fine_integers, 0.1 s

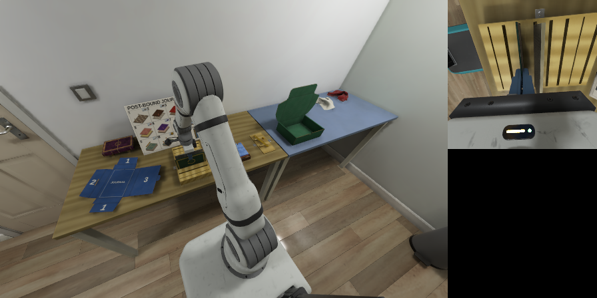R 570 36 114, 0 0 -100, 100 -8 0, 2. Base. Camera -5 114 758, 61 -31 -73, -45 -89 0
57036,3559,11352,23031,21319,55,152,0,0,0

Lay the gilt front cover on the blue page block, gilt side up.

57011,3471,11924,23045,21334,46,132,4,-1,0
